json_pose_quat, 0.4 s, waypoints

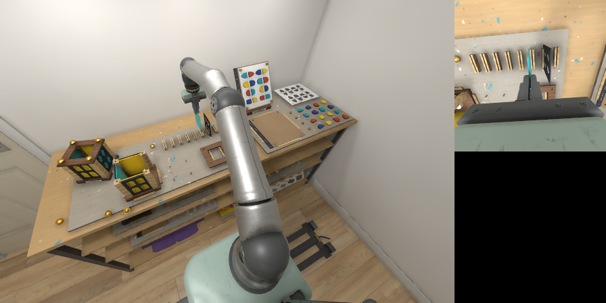R 737 -64 189, 1 0 -100, 0 -100 0, 2. Base. Camera 2 116 727, 58 -29 -76, -44 -90 0
{"arm": {"position": [0.737, -0.064, 0.189], "rotation": [0.000, -1.000, 0.000, -0.003], "gripper": 0.002}, "base": [0.000, 0.000, 0.000]}

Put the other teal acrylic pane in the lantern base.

{"arm": {"position": [0.670, 0.054, 0.250], "rotation": [-0.046, -0.999, 0.005, -0.001], "gripper": 0.000}}
